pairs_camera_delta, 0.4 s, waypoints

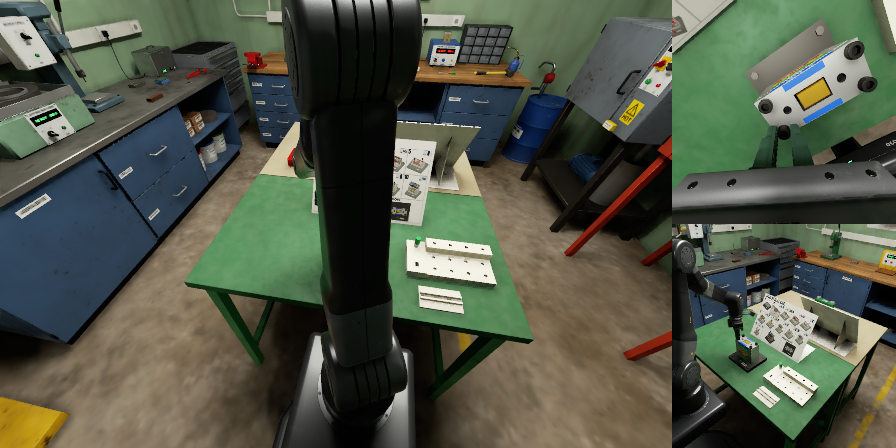R -2 11 746, -1 72 69, 79 43 -43, 16. Base. Camera 1538, 0 -71 -70

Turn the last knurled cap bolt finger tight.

position x=+0 y=+0 z=+0 rotation rx=+0.4 ry=+39.1 rz=+38.3 grip=-3
